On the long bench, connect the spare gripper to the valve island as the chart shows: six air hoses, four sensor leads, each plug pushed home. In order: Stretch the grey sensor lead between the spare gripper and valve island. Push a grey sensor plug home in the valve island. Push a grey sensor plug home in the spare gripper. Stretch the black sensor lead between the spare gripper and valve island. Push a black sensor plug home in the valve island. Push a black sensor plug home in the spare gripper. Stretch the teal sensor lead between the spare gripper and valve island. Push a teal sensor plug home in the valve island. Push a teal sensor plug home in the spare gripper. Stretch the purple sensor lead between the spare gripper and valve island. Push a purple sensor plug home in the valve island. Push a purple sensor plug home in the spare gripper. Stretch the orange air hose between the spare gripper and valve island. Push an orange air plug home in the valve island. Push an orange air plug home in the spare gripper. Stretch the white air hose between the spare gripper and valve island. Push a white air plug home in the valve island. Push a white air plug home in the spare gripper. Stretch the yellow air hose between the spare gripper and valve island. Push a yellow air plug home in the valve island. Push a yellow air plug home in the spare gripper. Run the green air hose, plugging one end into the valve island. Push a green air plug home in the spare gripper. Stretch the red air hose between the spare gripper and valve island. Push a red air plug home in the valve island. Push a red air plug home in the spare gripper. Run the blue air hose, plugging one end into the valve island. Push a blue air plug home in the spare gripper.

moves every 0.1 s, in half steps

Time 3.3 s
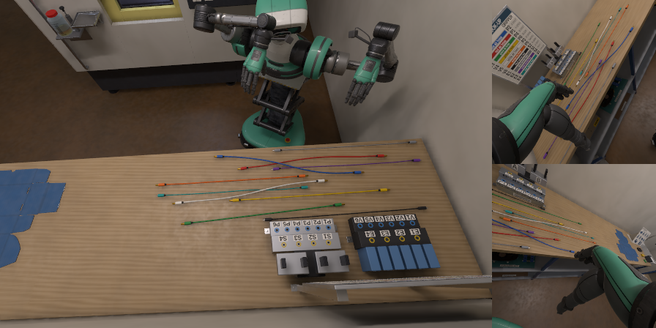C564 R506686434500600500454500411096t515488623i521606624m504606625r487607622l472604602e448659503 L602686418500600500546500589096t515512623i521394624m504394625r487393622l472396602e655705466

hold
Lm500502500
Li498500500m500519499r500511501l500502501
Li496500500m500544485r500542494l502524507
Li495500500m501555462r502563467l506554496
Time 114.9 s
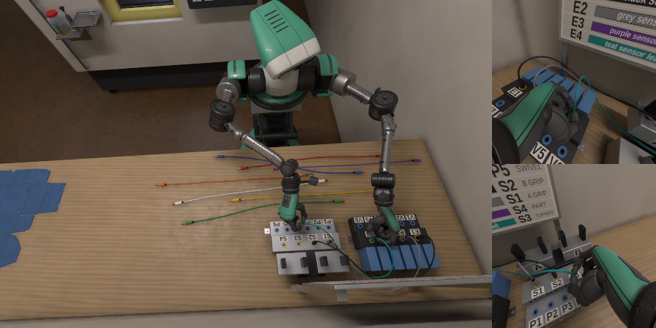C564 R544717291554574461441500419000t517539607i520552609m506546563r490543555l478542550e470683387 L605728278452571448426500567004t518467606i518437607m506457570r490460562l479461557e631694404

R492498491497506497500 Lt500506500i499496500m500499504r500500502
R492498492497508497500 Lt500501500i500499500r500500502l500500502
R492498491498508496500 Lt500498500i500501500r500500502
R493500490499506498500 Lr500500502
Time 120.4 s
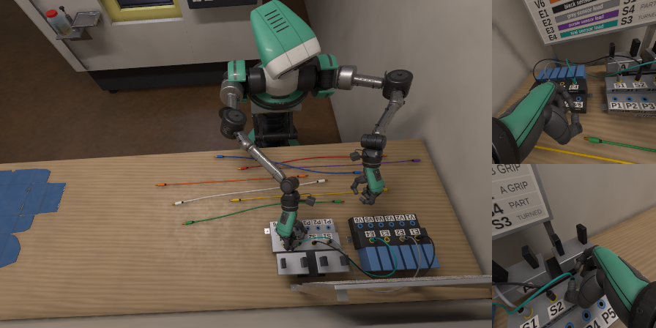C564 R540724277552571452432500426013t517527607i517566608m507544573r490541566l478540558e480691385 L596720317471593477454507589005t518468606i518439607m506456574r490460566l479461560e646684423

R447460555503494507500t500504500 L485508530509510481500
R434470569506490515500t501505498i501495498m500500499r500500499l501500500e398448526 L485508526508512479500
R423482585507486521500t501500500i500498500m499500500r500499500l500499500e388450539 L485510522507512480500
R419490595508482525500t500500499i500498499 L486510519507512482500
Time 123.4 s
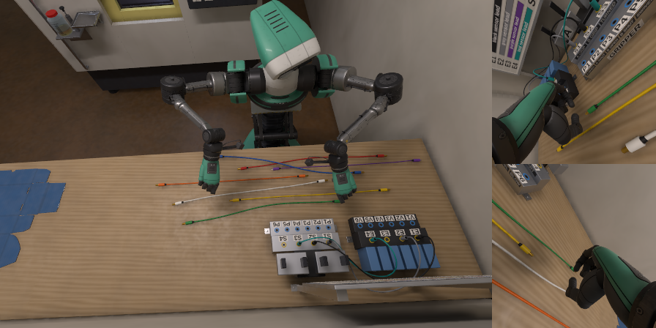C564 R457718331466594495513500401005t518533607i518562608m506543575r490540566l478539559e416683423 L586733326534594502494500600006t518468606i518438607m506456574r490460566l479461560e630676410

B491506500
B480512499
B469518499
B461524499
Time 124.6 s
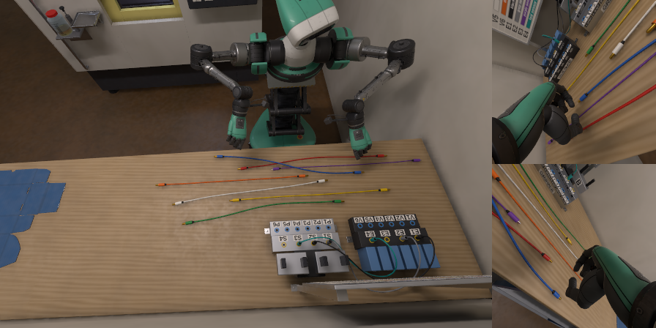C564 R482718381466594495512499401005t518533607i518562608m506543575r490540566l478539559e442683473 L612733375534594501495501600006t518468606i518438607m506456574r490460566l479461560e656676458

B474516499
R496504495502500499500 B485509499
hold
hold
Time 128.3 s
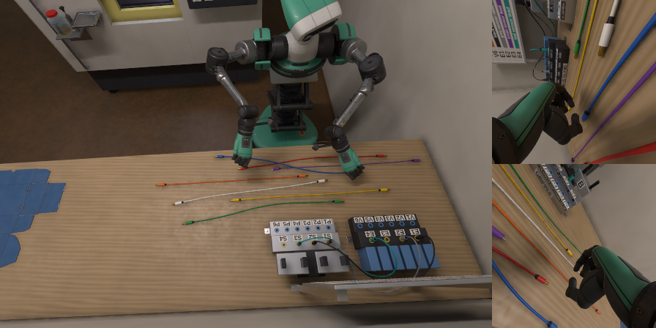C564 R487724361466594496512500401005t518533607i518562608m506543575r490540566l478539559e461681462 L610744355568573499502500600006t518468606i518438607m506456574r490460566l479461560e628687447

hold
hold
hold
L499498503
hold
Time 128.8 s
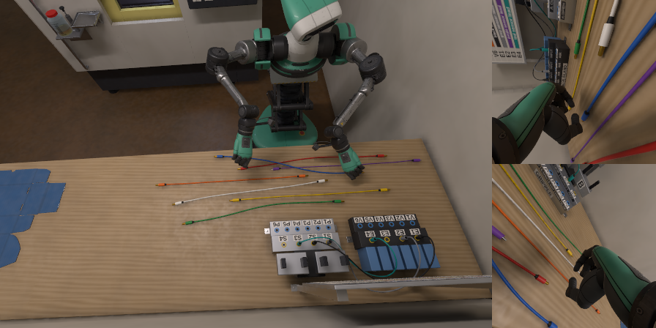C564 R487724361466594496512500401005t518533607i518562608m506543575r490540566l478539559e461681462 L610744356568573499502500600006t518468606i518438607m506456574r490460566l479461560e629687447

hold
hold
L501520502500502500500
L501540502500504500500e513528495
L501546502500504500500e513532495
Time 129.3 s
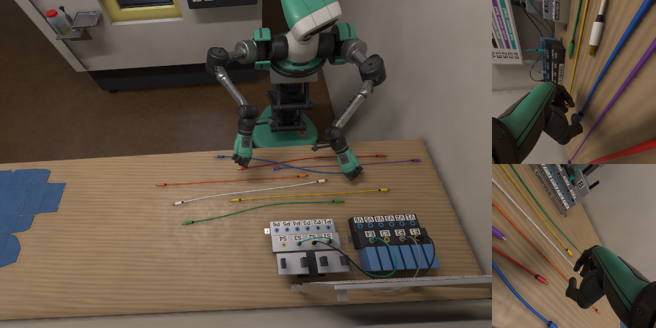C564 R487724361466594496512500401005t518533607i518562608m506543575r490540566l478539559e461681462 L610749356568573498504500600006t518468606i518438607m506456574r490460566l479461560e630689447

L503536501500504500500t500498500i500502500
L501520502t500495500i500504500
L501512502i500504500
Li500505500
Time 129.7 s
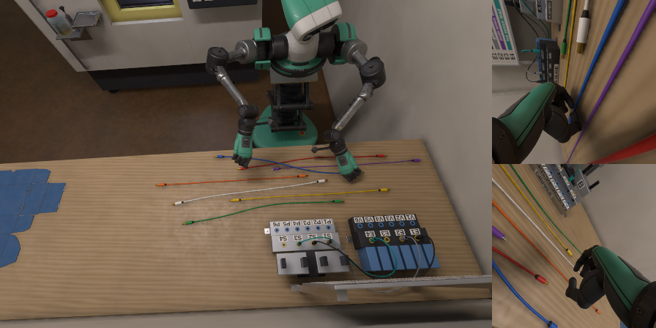C564 R487723361466594496512500401005t518533607i518562608m506543575r490540566l478539559e461681463 L610753356568573497505500600000t518464606i518442607m506456574r490460566l479461560e631692446

L500504500i500505500
hold
Lt500498500i501505500
hold
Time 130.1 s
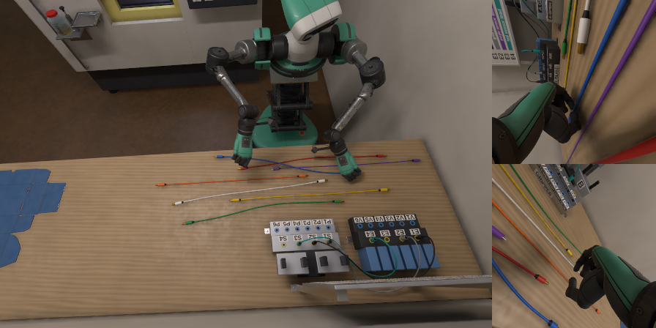C564 R487723361466594496512500401005t518533607i518562608m506543575r490540566l478539559e461681463 L610753356568573496505500600000t518463606i519444608m506457574r490460566l479461560e631692446

Lt500497500i501505500
Lt500496500i501506499
Lt500495500
Lt501495497i501506497
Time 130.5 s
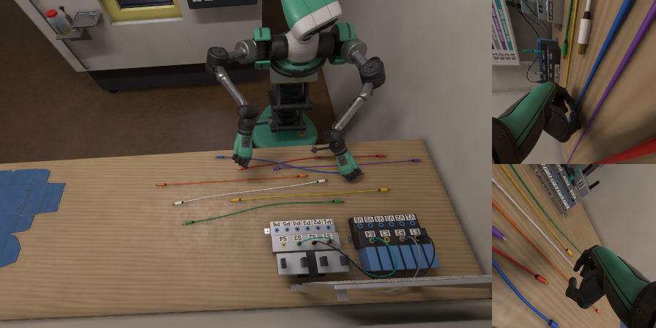C564 R487723361466594496512500401005t518533607i518562608m506543575r490540566l478539559e461681462 L610752355568573496505500600000t518462608i519445609m506456574r490460566l479461560e631692446

Lt502487491i503514491m500500497r500500498l500500498
L502500504t503479485i504521484r500500497
L501472506t503478484i505522484m500500497l501500497
L502438510i505521484m500500497r500500497
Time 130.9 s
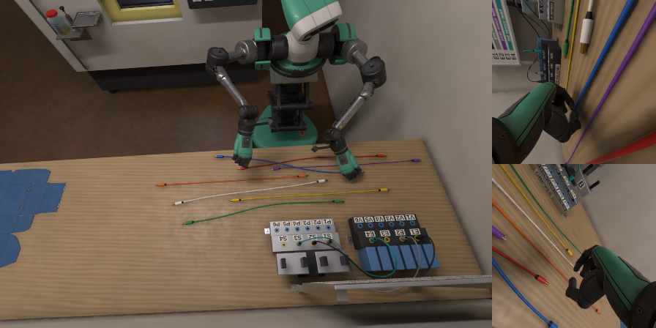C564 R487724361466594496512500401005t518533607i518562608m506543575r490540566l478539559e461681462 L610749356568573497505500600000t518462607i519446608m506456571r490460563l479461557e631691446

L502414521500498500500t503480486i505519486m500500497r500500497l501499497
L505412537500496500500t502483489i503516489m500500497e524448520
L505422552500496500500t502488493i503512493m500500497r500500497l500500498e533448527
L506436560500496500500t502486491i503514491m500500497l500500498e534450529
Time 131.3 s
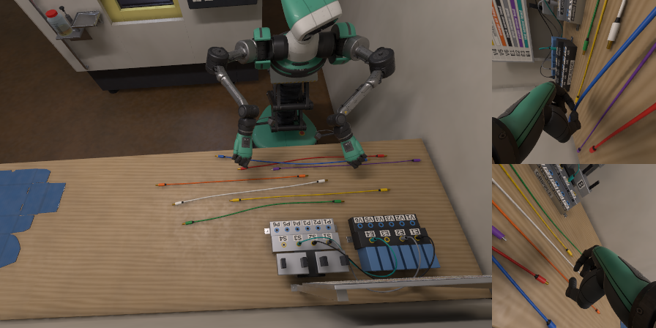C564 R487723361466594496512500401005t518533607i518562608m506543575r490540566l478539559e461681463 L611733364568573497503500600000t518462607i519446609m506456567r490460560l479460554e637682451

Re502498499 L507464569500494500500t502483489i504516489m500500497r500499497l500500498
L509494572502494499500t502481487i504518487m500500497l500499498
L508522570503494501500t503479485i505519485m500499498l500499498
L507548569503494501500t503478484i505521484m500499498r499499499
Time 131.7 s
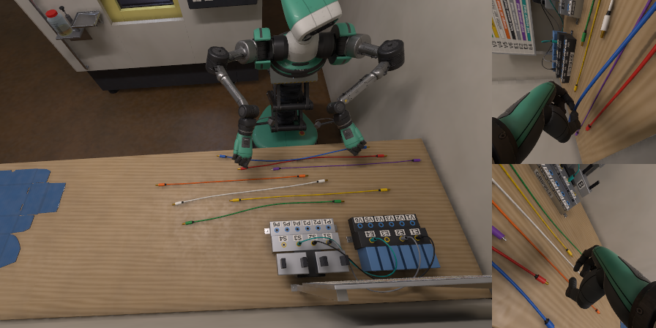C564 R487723361466594496512500401005t518533607i518562608m506543575r490540566l478539559e461680463 L613733378568573500500500600000t518462607i519446609m506456563r490459557l479459552e645676456

L506558556502494499500l500499499
L503558538r500499499
L502556519r500499499
L501554508500498500500t503481487i504518487
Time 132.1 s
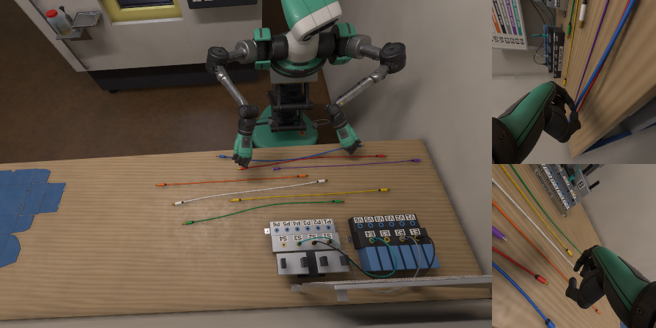C564 R487724361466594496512500401005t518533607i518562608m506543575r490540566l478539559e461681463 L614744385568573501498500600000t518462607i519446609m506455563r490458556l478458551e648680456

L501552502t502485491i503514491m500499499r500499498l500499499
L500548500t501489493i502511493e493518490
L500530500r500499499e492510492
Ll500501500e497500499
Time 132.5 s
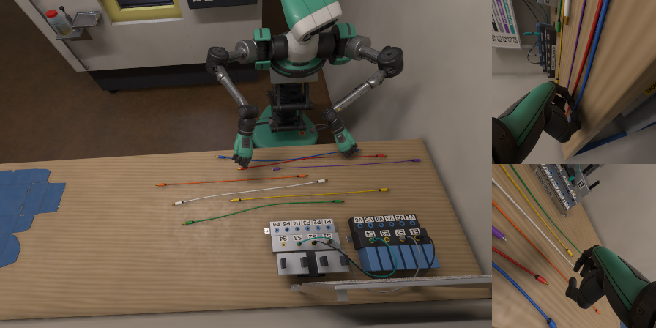C564 R487723361466594496512500401005t518533607i518562608m506543575r490540566l478539559e461681463 L614752385569573502497500600000t518462607i520446609m506454562r490457555l478457550e647683454

Lm500500501r500500501
Lt501486491i501513491
Lm500501501l500500501
Lt501490494i501510493m500501502r500501502l501500501
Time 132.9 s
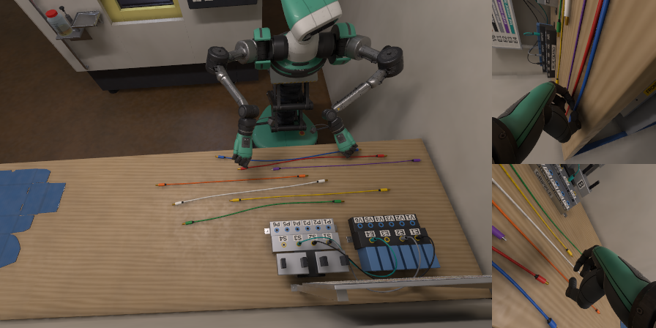C564 R487724361466594496512500401005t518533607i518562608m506543575r490540566l478539559e461680463 L614752385568573501498500600000t518462607i520446609m506455563r490457556l478458551e647683454

Lt500499497i500499497m500502507r500501504l501502505
L501500502t500507501i499491499m500501507r500502508l501502507
Lt500508500i499490500r500501505l500501504
Lt499508501i498491501m500500506l500500502
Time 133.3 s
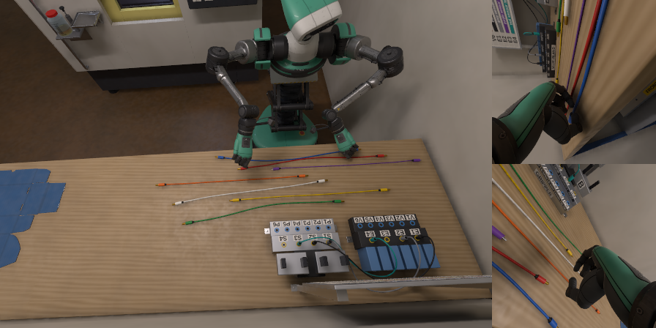C564 R487723361466594496512500401005t518533607i518562608m506543575r490540566l478539559e461681463 L614752385568573502498500600007t518468607i518438608m506456570r490459563l478460557e647683454

Li499497500r500500502l500500502
Lt500501500
Lt500499500
Lr500500502l501500501
hold
Lr500501501
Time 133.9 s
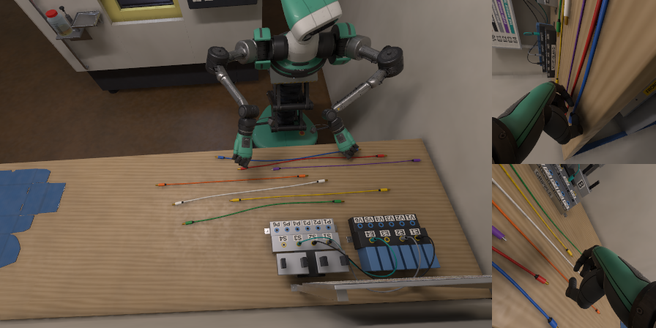C564 R487723361466594496512500401005t518533607i518562608m506543575r490540566l478539559e461680463 L614752385568573501498500600009t517470607i518436608m506457574r490459566l479460559e647683454

Ll500501501
L500494500
L500488500
L504470498501500502500
L513454499t500498500i500502500
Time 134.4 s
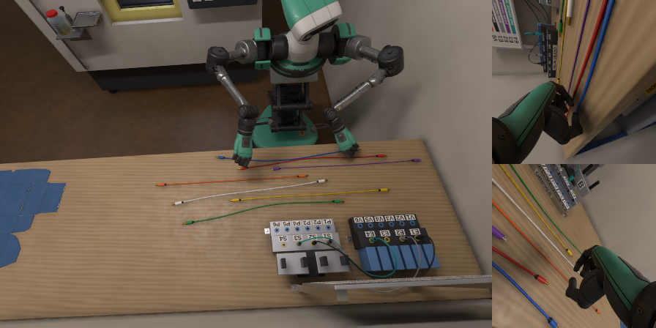C564 R487724361466594496512500401005t518533607i518562608m506543575r490540566l478539559e461681463 L614750385568573502498500600008t517470607i518436608m506457574r490460566l479461560e648682454

L536452493501500506500t500498499i500502499l500500499
R503500501 L564464488500500511500t500499500i500501500
R520508502 L596478481500500515500t500498499i500502499e572500547
R544516501 L616486477499502518500t501495498i501506498m500500497r500499498l501499498e578506556
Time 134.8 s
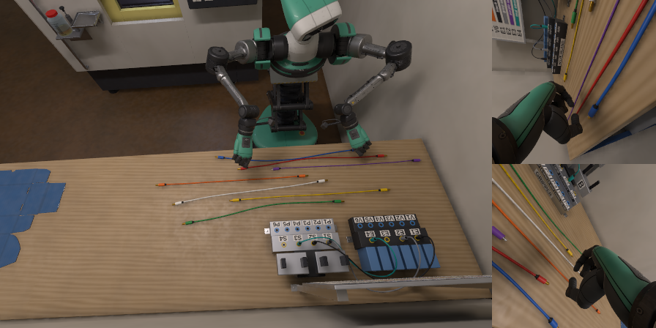C564 R488724361466594496512500401005t518533607i518562608m506543575r490540566l478539559e461680462 L626742383563578502498500600006t517468606i518437607m506457574r490460566l478461559e658681461

R562524502 L626490475500502520500t500501500i500501500m500499500r500499500l501500500e577516558
R568528501 L628492474500500520500t500498499i500503499m500500499r500500499l500500499e569526555
R571530503 L626492475498500520500t500503502i500498502m500500502r500500501l500500501e559528551
R571530504 L626492475498502520500l500500501e547526543
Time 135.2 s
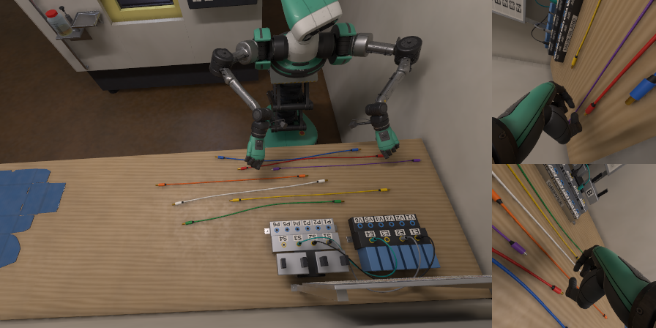C564 R501730361466594496512500401005t518533607i518562608m506543575r490540566l478539559e467680458 L651741377552586502498499600002t518466605i518440607m506457573r490460565l479461558e672685472

R573528504 L626490475499502518500t500502501e536520539
R573530504 L626490475499500518500e524518527
R572530502 L626490475498500520500
R568528501 L622492474497500519500
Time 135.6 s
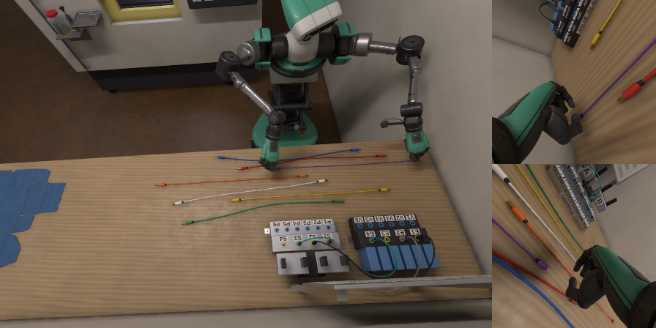C564 R516736362466594496512500401005t518533607i518562608m506543575r490540566l478539559e474681453 L676739371539592501499499600005t518468606i518439608m506457574r490459566l479461559e677689478

R545518503 L582494484498500512500
R518506501 L533496495
hold
L496496500
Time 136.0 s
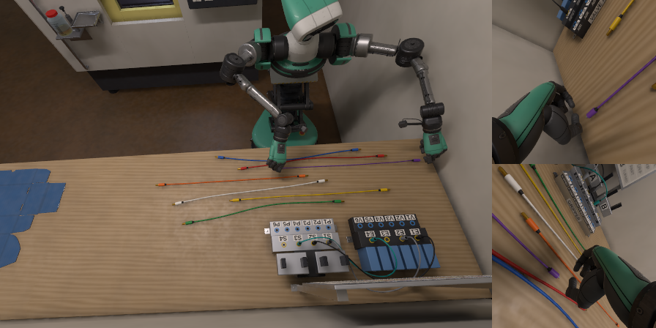C564 R522738362466594496512500401005t518533607i518562608m506543575r490540566l478539559e478681451 L687738369534594501499500600005t518468606i518439608m506457574r490459566l479461559e678691478

hold
hold
hold
hold
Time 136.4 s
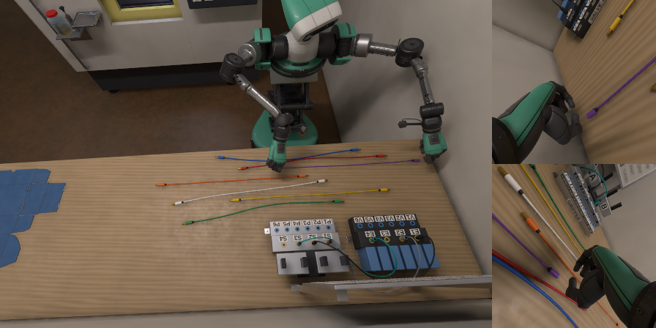C564 R522738362466594496512500401005t518533607i518562608m506543575r490540566l478539559e478681451 L687738368534594501499500600005t518468606i518439608m506457574r490459566l479461559e678691477

hold
R499498503
hold
hold
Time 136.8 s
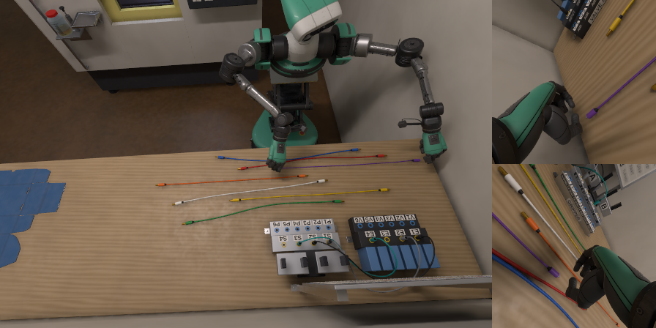C564 R522738362466594496512500401005t518533607i518562608m506543575r490540566l478539559e477681451 L687738368534594500499500600005t518468606i518439608m506457574r490459566l479461559e678691477

hold
R515506500497500514500 L489508500500500485500
R529512501497500529500 L480516500501500471500
R540516502497498538500 L476520499501502462500
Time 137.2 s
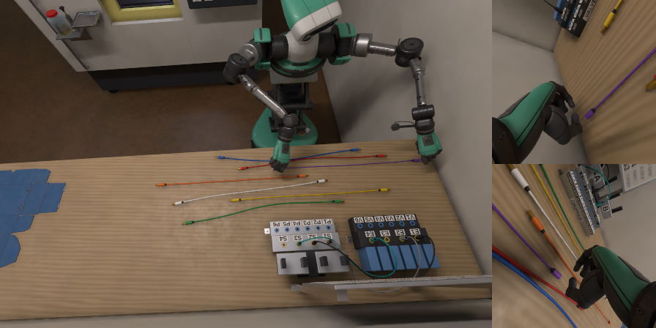C564 R525740362454589495512500401005t518533607i518562608m506543575r490540566l478539559e482681449 L684740368546589501499500600005t518468606i518439608m506457574r490459566l479461559e677691477

R538516503495500539500 L478520499501500462500
R538518503494500537500 L476520499501500461500
R534516503495498535500 L478520499500500465500
R522510501497498523500 L485512500501500476500
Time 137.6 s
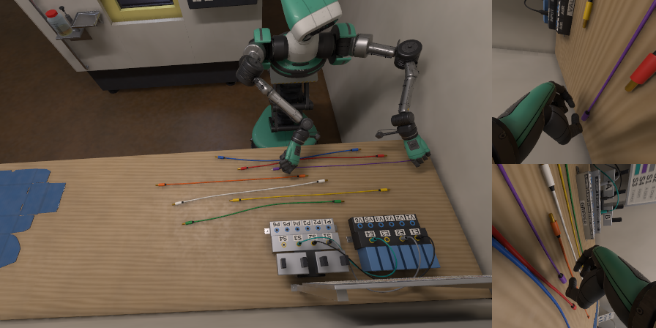C564 R531743363434575492513500401005t518533607i518562608m506543575r490540566l478539559e497681445 L681744368567574501499500600005t518468606i518439608m506457574r490459566l479461559e674690473

L494504501501500491500
hold
L501498502
hold
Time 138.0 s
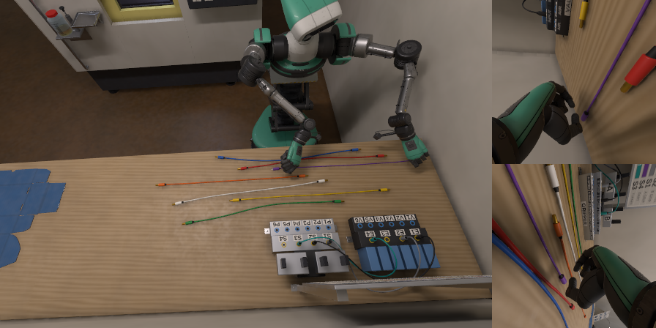C564 R531743363433573491513500401005t518533607i518562608m506543575r490540566l478539559e499681445 L681744368568573501499500600005t518468606i518439608m506457574r490459566l479461559e674690472

hold
R501518502500498500500 L500520500
R499538503500496500500 L499538503500502500500e506526499
R499544503500494500500e499512494 L499542503e507528501
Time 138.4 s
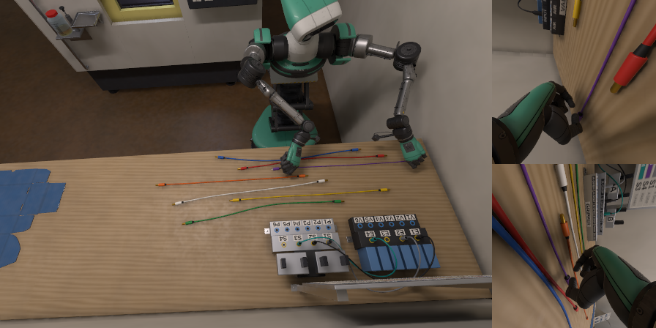C564 R531748363433573490515500401005t518533607i518562608m506543575r490540566l478539559e499683444 L680749368568573500500500600005t518468606i518439608m506457574r490459566l479461559e674692472

R500534500t499503500i500497500e500508496 L501532502t500497500i500503500e505522502
R501518502t500505500i501495500e502502499 L500516500t500495500i500505500e503514501
R499514503500498500500 L499512503i500505500e502512499
Ri500495500 Li501505500e500502500
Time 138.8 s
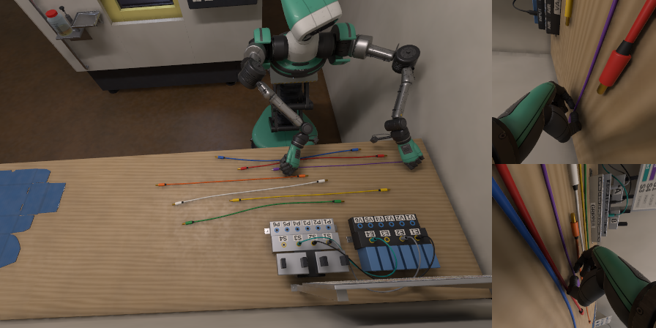C564 R531752363433573488517500401000t517537607i519558608m506543575r490540566l478539559e499684444 L680752368568573500500500600000t518463606i518443608m506457574r490459566l479461559e675696472

R500502500i500495500 Li501505500
Lt500499500i501505500
Rt500502500i501495500 Lt500498500i501505499
Rt500503499i501495499 Lt500496500i501505499
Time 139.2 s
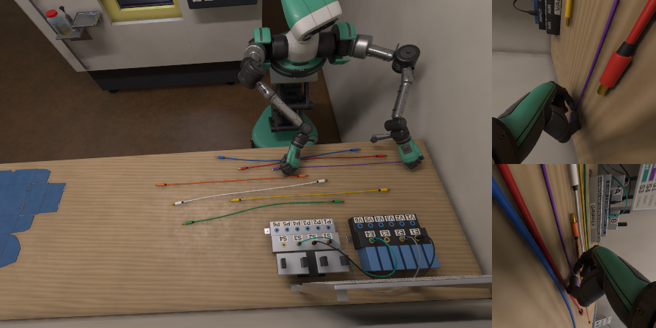C564 R531752363433573488517500401000t518537607i519554608m506543574r490540566l478539559e499684444 L680752368568573500500500600000t518462607i519446609m506457574r490459566l479461559e675696472

Rt500504500i501495499 Li500505499
Rt500505499i501495498 Lt499495499i500505498
Rt500504497r500500499 Lt500496497i501505497
Rt501513492i502488492m500500497r500500497l501500498 L503506501t502487491i503513491m500500497r500500498l500499498
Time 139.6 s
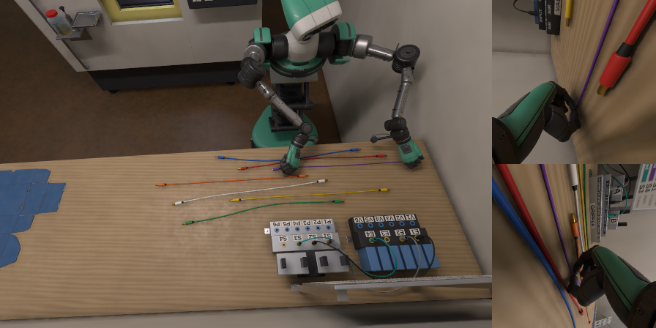C564 R531751363433573488517500401000t518538607i519553608m506543574r490540566l478539559e499684444 L680752368568573500500500600000t518461607i519447608m506457574r490459566l479461559e675696472

Rt503520486i504481486 Lt503480486i505519485r500500497l501500497
R500500500t503522484i504480484m500500497r500500497l501500497 L501502502t503478485i505521484m500500497l501500497
R501472502500502500500m500500497r500500497 L499474503500500500500t503479485m500500497r500500497l501500498
R503434501499504498500m500500497r500500497l500500498 L499438503498498501500m500500497r500500497l500500498
